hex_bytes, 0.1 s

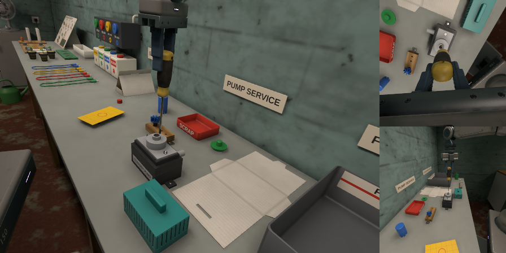R -49 100 479, -1 100 0, -44 0 -90, 31. Base. Camera 400, 5 46 89, 100 -10 0

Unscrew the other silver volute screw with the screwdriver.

83280A801805800A8CCDA800800800
